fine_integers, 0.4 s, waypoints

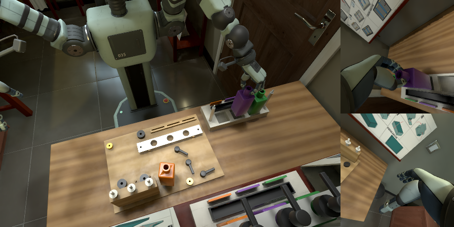R 475 -330 1138, 1 1 -100, 96 -29 0, 81, tips 13 -10 103, 18 89 104, 3 90 105, -11 90 102. L 492 383 977, 1 3 -100, -78 -62 -2, 17, tips 12 -22 104, 21 -52 106, 5 -52 105, -9 -36 47. Base. Camera 852 -3 1536, -52 12 -84, 28 96 -3
47544,-33014,113773,-25201,-18733,-139,8060,1253,-1034,10329,1774,8898,10428,332,8962,10528,-1054,8989,10218,49190,38307,97693,-28039,13580,110,1729,1225,-2220,10436,2061,-5208,10561,456,-5211,10544,-853,-3596,4675,0,0,0

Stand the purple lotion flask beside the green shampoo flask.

47514,-32980,113797,-25184,-18766,-148,8060,1251,-1033,10330,1776,8897,10428,329,8961,10529,-1056,8988,10219,49114,38204,96122,-27942,13917,37,341,1422,-3720,10040,1863,-4225,10263,452,-4809,10395,-850,-3577,4690,-25,29,2
